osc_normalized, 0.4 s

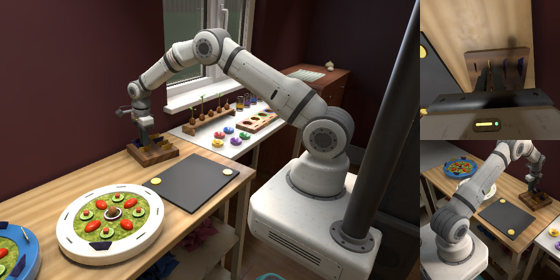R 735 89 882, -1 1 -100, 98 -20 -1, 14. Base. Camera -101 689 1406, 56 -69 -45, -77 -64 3

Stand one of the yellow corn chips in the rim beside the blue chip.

[-0.005, 0.001, -0.083, 0.000, 0.001, 0.042, 0.75, 0.000, 0.000, 0.000]
